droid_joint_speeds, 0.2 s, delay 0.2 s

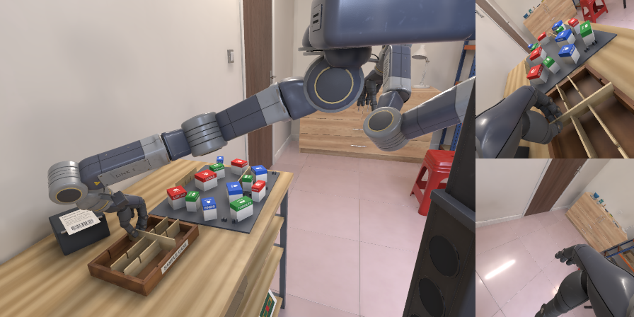R joints -54 64 46 97 -49 -97 -16, 533 -64 1058, 0 0 -100, 100 0 0, 96, tips 15 -12 123, 21 106 124, 4 106 125, -13 107 122, -28 104 102. L joints 78 68 78 36 -40 -109 -135, 127 679 833, 4 -2 -100, -92 38 -5, 0, tips 15 -39 124, 24 -53 125, 6 -53 125, -10 -42 56, -22 -42 51. Torso joints 580. Base. Camera -450 377 1259, 93 4 -37, 2 -100 -5

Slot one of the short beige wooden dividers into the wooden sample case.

[0.00, 0.00, 0.00, 0.00, 0.00, 0.00, 0.00, 0.00, 0.000, 0.000, 0.000, 0.000, 0.000, 0.000, 0.000, 0.000, 0.000, 0.000, 0.000, 0.000, 0.000, 0.000, 0.000, 0.00, -0.05, 0.00, -0.03, 0.02, 0.05, -0.01, 1.00, 0.000, 0.000, 0.000, 0.000, 0.000, 0.000, 0.000, 0.000, 0.000, 0.000, 0.000, 0.000, 0.000, 0.000, 0.000, 0.000, 0.000, 0.000, 0.00]
